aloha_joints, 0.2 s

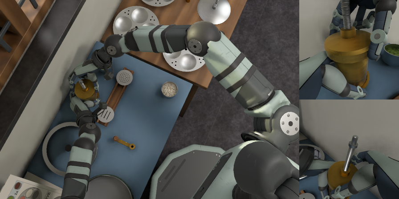R joints 108 11 26 69 -19 -23 -13, 610 -6 101, -27 50 -82, 88 48 0, 66, tips 12 -3 105, 20 77 105, 6 76 105, -9 34 54. L joints 91 20 52 85 6 25 -8, 608 -3 16, 12 -66 -74, -98 -18 1, 64, tips 12 0 105, 19 -76 106, 6 -77 105, -9 -36 46. Torso joints 706. Base. Camera 252 125 1272, 13 -19 -97, -80 -61 1
[1.585, 0.357, 0.905, 1.486, 0.097, 0.428, -0.141, 0.79, 0.012, 0.000, 0.105, 0.019, -0.076, 0.106, 0.006, -0.077, 0.105, -0.009, -0.036, 0.046, 1.885, 0.194, 0.461, 1.196, -0.330, -0.394, -0.223, 0.82, 0.012, -0.003, 0.105, 0.020, 0.077, 0.105, 0.006, 0.076, 0.105, -0.009, 0.034, 0.054, 0.706, 0.000, 0.000, 0.000]

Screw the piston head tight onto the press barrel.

[1.583, 0.358, 0.907, 1.482, 0.097, 0.421, -0.138, 0.60, 0.015, -0.040, 0.099, 0.017, -0.058, 0.105, 0.006, -0.057, 0.102, -0.009, -0.036, 0.047, 2.012, 0.194, 0.485, 1.515, -0.094, 0.066, 0.015, 0.63, 0.014, 0.020, 0.106, 0.019, 0.064, 0.105, 0.005, 0.062, 0.103, -0.009, 0.033, 0.052, 0.706, 0.000, 0.000, 0.000]
